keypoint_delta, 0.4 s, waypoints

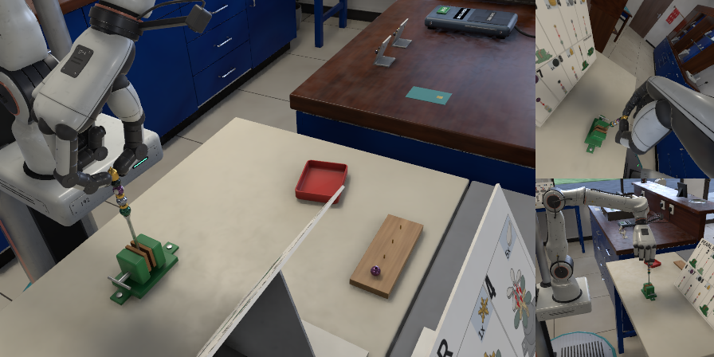R -242 394 524, -1 100 2, -65 1 -76, 0, tips 25 50 154, 26 80 155, 9 62 100, -14 57 89, -30 55 81. Camera 579, -5 61 79, 100 8 0

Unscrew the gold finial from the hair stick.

R498499499489500502517500493t500505498i501495498m500500493r499501493l500502495
